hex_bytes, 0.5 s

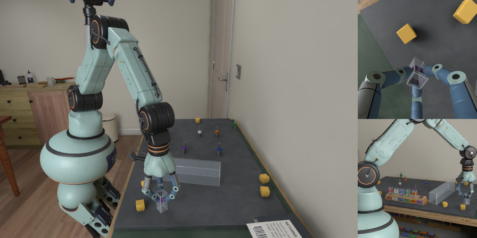R -60 457 552, 1 100 0, 78 -1 63, 25, tips 0 -19 146, 18 10 147, -19 10 146. Base. Camera 529, -1 36 93, 100 2 0

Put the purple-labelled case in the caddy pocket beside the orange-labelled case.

B269984B981780148FED78008008007EE7FE7F7800800800800800800
